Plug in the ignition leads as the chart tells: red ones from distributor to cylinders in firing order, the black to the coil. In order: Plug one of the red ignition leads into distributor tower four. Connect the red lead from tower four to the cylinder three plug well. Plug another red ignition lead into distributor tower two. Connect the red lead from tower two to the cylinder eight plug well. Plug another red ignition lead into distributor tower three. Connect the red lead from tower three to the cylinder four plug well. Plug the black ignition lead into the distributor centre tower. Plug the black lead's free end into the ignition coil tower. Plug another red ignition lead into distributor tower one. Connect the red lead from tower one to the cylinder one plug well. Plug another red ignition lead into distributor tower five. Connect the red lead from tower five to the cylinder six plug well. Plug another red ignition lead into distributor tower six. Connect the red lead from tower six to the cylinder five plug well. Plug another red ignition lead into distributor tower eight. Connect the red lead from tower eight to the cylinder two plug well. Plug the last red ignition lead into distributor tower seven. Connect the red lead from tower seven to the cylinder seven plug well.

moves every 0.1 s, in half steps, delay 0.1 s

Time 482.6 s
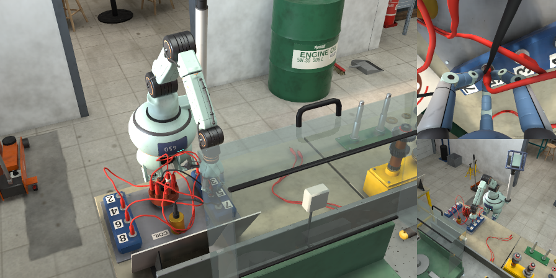C537 R496796556499600497554503584010t500486644i510510646m491505645e470669610

R502506504t500492502i508501500m490506501
Rt500490503i510503501m488507502
R500506504t500490503i511503500m487508502
R500502502t500493502i509503501m493504502
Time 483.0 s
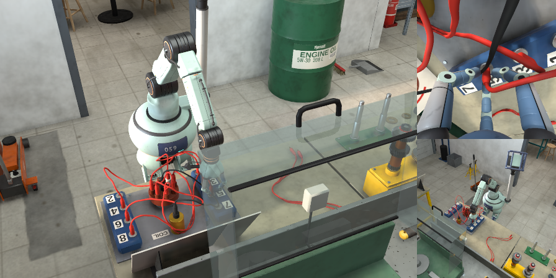C537 R497796557500600499554501584026t500477646i517511646m483510646e470669609

R500496500t500499500i504501500m498501500
R500488500i500500501m501500500
R500468500t500503500i498499500
R500444500t500502500
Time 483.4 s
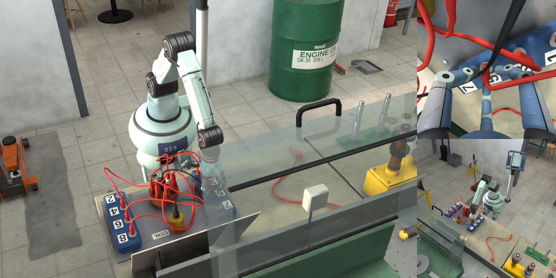C537 R497794557500600500554500584035t500475647i523513647m479512646e469669610

R498412500
R500388502
R504380504500498502500
R512386509502492502500
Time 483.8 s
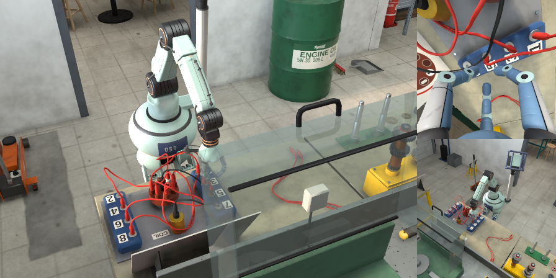C537 R497773557500600499554500584032t500476647i521512647m479512646e465661619

R539412528502480502500
R564444549502468502500
R583486564502458502500
R591520572502452502500
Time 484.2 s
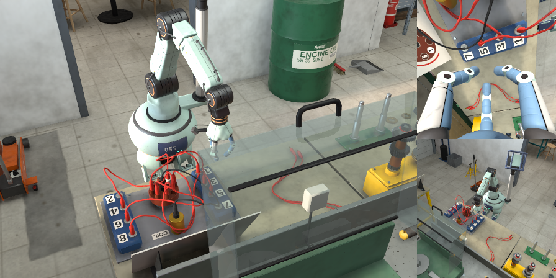C537 R507756565499600500537501593032t500476647i521512647m479512646e463655629

R591536572502452502500
R593540570502452502500
R593540570500452502500
R591540570500452502500
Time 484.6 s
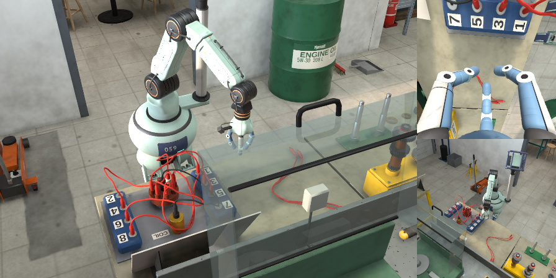C537 R527763581496600500501500600032t500476647i521512647m479512646e472657631

R589540570500452502500
R589540570500452502500
R589540570500452502500
R591540570500452500500
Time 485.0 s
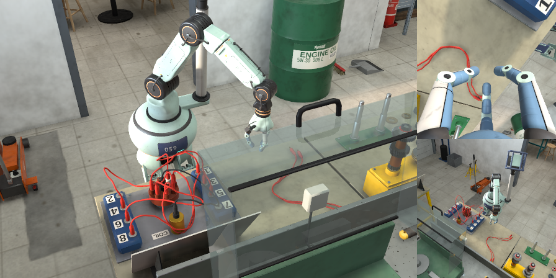C537 R547772597494600497465500593032t500476647i521512647m479512646e485662632

R591540570500452500500
R589540570500452502500
R591540570500450502500
R591540570498452500500
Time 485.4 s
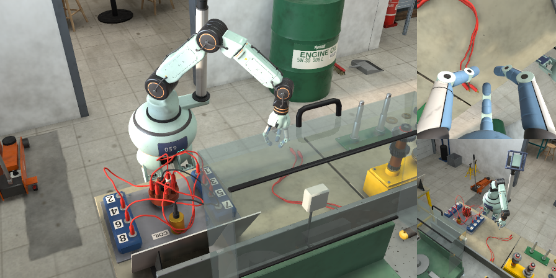C537 R567781612494600495432499574032t500476647i521512647m479512646e499670636

R589540568498454498500
R589540568498452500500
R583536562498456500500
R573532557500462500500
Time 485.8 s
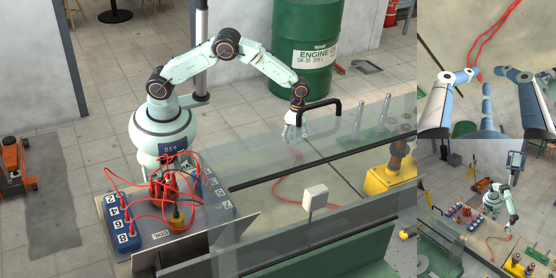C537 R587790628495599491410499545032t500476647i521512647m479512646e514683643

R556526543500470498500
R539518528498478498500
R521508515
hold
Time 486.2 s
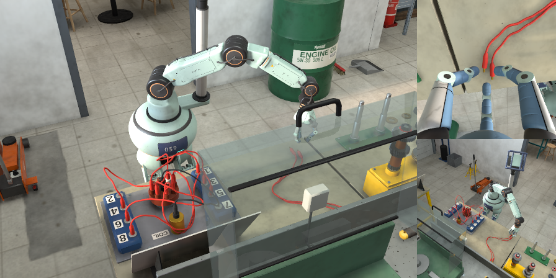C537 R598795636497599489403500525032t500476647i521512647m479512646e522693649

hold
hold
R500500498502498500500
hold
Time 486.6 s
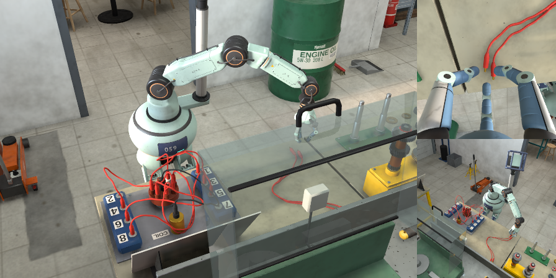C537 R599795636497599490403500525032t500476647i521512647m479512646e523694649

R500500500500500500500
hold
hold
R500514508502504500500t500498500i501501500m498501500
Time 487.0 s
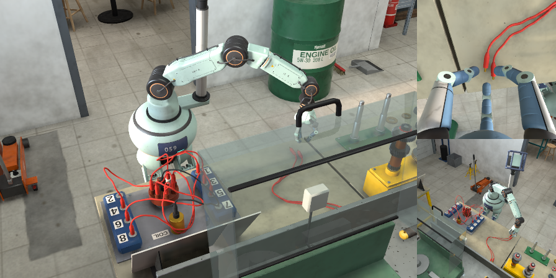C537 R599795636497599490403500525032t500476647i521512647m479512646e523694649

R501530518506508498500
R501542528508512498500
R502550534510514498500
R501552532510514496500
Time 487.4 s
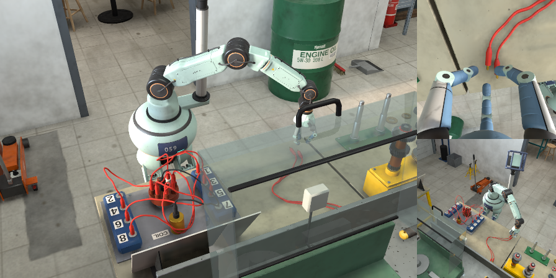C537 R599802641498600494405500531035t500474647i522513647m478513646e524696650

R501550526508512496500
R501544520506508498500
R500538510
R500530504
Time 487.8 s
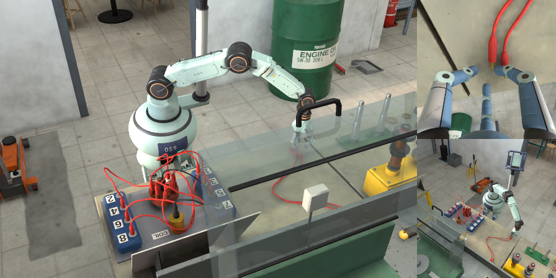C537 R599812646500600500408500539036t500474647i522513647m477513646e527701650

R500522500
R502512500
R502506500
R504504500i502501501
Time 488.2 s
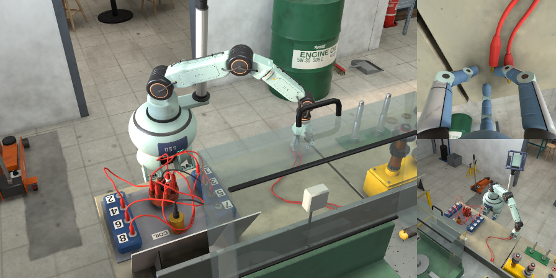C537 R600816646500600500408500539035t500474647i521512646m478513646e528704651

R508504498
R512504497i503501501m500499500
R514504497
R518504497t500499500m499499501
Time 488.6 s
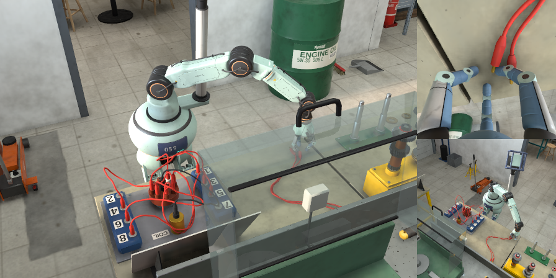C537 R601816646500600500408500539036t500475647i522514647m478513646e529706651

R522504497
R524504497
R522504497i501498500
R522504497i500498500
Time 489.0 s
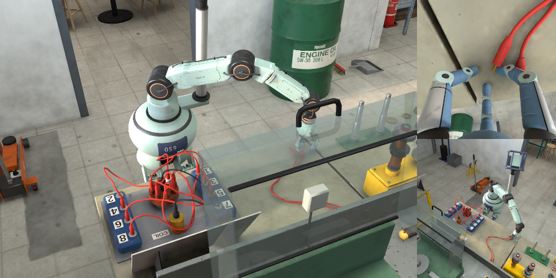C537 R606816646500600500408500538036t500474647i523514647m478513646e530710651

R522504497
R520504497m498499501
R516502497
R510486498i499499500m497499501
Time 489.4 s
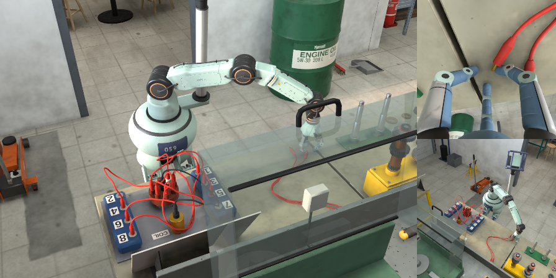C537 R610816645500600500408500538036t500474647i524513647m479513646e532716651

R502464494
R493440480i499500500m500501500
R485428469500496500500
R484432465500494500500m501501499
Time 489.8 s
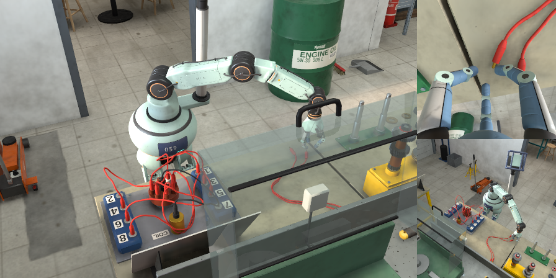C537 R610806642500600500407500538037t500474647i523513647m476513647e530712650

R485446469500496500500
R487460475500496500500
R491472482
R496486490
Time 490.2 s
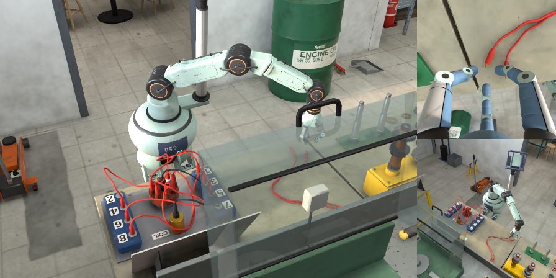C537 R606795636501600500406501535036t500474647i523513647m477513646e526702647

R500496498
hold
hold
hold
R498516496
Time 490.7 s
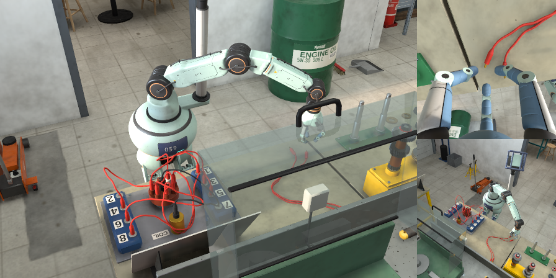C537 R606794635500600500406500534036t500474647i523513647m477513646e526701646

R494534494
R492548492500498500500
R490554490
R490556492
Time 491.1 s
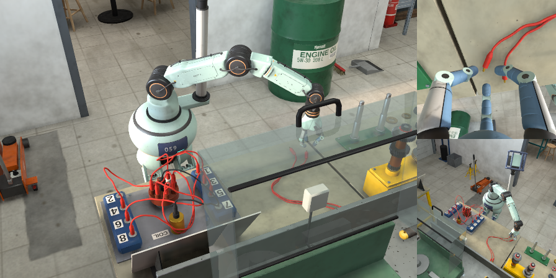C537 R605801634500600500406500534036t500474647i523513647m477513646e526703646

R494554494500498500500
R496546496
R498540498
R498530498
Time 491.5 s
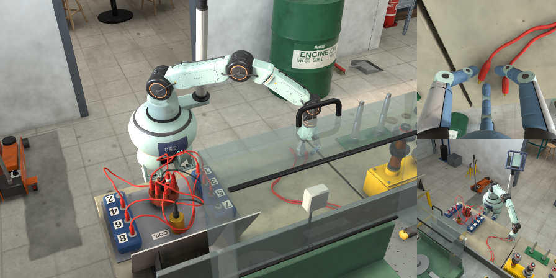C537 R603812633500600500406500533036t500474647i523513647m477513646e528708644

R500520500
R500510500
hold
Rm500500501
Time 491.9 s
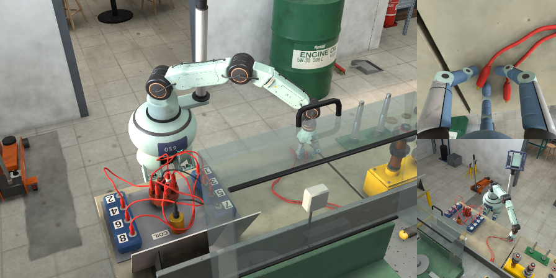C537 R603816633500600500406500533036t500474646i523513646m477513646e529711644

hold
Rt500505500i496498500m503498501
hold
Rm504498500
Rt500505500i496498500m504498500
Ri496498500m503498500
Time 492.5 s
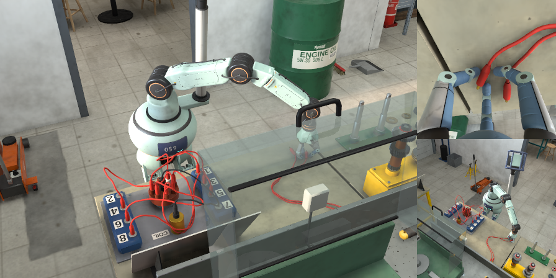C537 R603816633500600500406500533030t500478646i519511646m479513646e529711644

Rt500504500m503498500
Rt500499500i497498500m503497500
Ri497498500
Ri497498500m503497500
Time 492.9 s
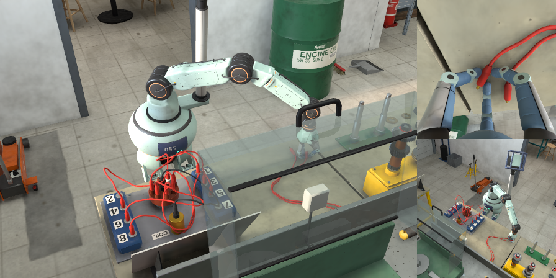C537 R604816633501600500406501533024t500480647i515509646m481512646e529710644

Ri496498500m499500500
hold
Rt500505498i495497498m505497498
Rt500515493i484490490m518489490
Rt500523487i475484480m529483481
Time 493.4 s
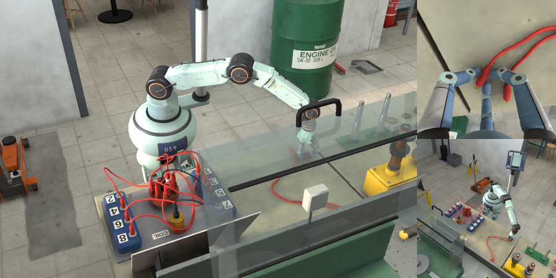C537 R603816633501600500406501533022t500480646i513508646m482511646e529710644

Rt500525486i473482478m526484481
Ri478483481m520486485
hold
Ri480484482
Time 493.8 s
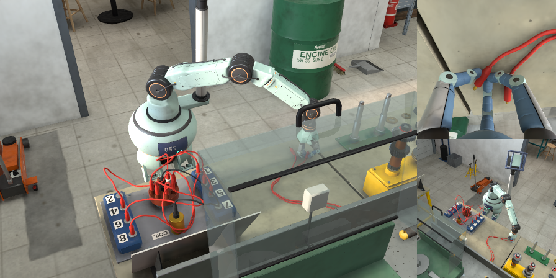C537 R604816632501600500406501533008t500481645i505507642m493507641e529710644

hold
R498502500
R496478500500504502500
R496450496500512502500
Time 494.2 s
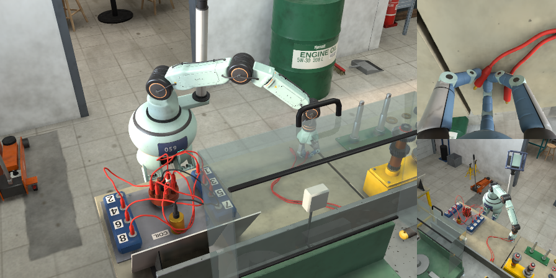C537 R603816632501600500406501533008t500482645i505507642m494507641e529710644

R493430486498530502500
R491426476498546502500
R491438474498552502500
R491454474498552502500
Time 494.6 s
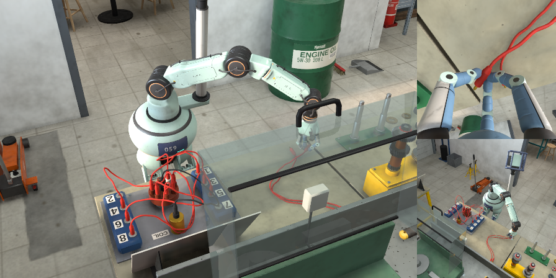C537 R602801629499600499417500556008t500482645i505507642m494507641e525702643

R491460474498554502500
R493462474498554502500
R491464474498554502500
R491464474498554502500
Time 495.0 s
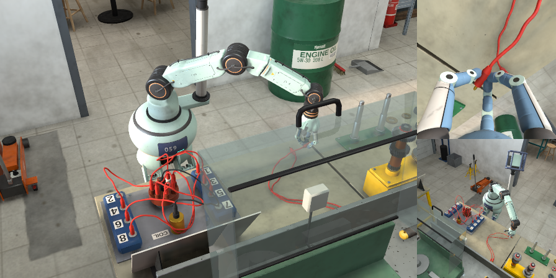C537 R600792623497600498447500585008t500482645i505507642m494507641e523698641

R491462474498552502500
R491464472500552504500
R491464472500552504500
R493464472500552502500
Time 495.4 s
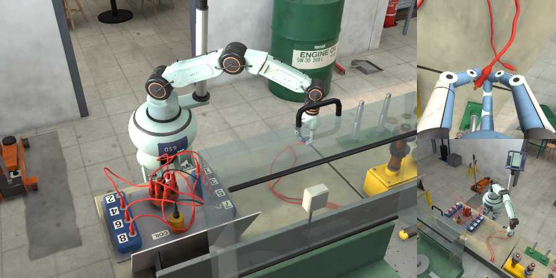C537 R598784617494600499485500599008t500482645i505507642m494507641e521696639

R491464472500554502500
R491464472500554504500
R491464472500554504500
R491464470500552502500
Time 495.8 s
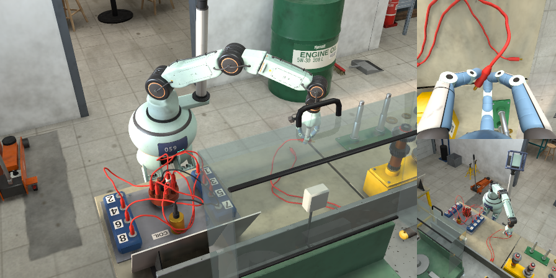C537 R596776611492600502526500597008t500482645i505507642m494507641e520695636

R491462470500552502500
R491464470502554502500
R491466472502554502500
R491464470502554502500
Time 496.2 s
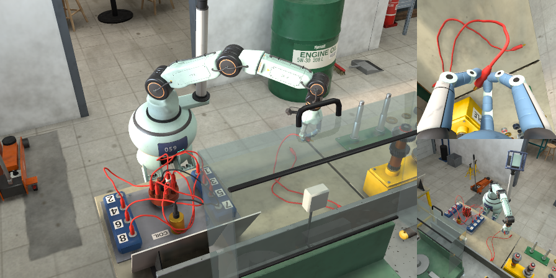C537 R594768605493600506562500578008t500482645i505507642m494507641e518695632

R489464470502552502500
R489464470502552502500
R489462470502554502500
R489464470504554502500
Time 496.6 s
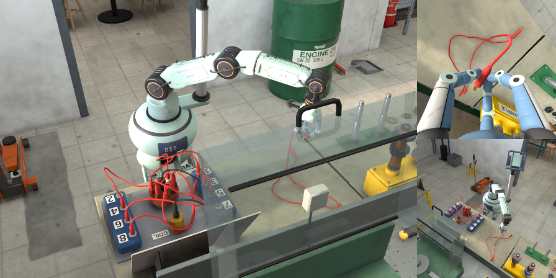C537 R591760598494599510588500547008t500482645i505507642m494507641e516695628

R489464470504552500500
R489466470502552500500
R489464470502552500500
R489464470504552500500
